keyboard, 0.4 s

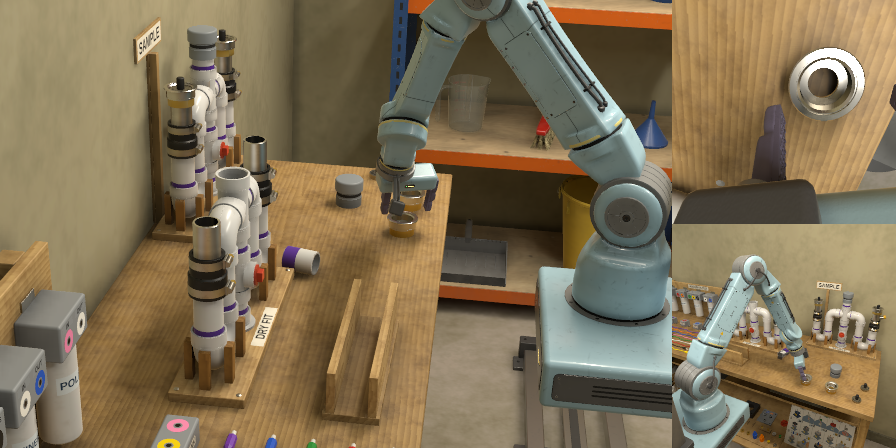R 120 841 1887, -8 94 33, 97 0 24, 72. Base. Camera 903, 1 42 91, 100 -3 0

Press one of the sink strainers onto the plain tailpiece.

> f1
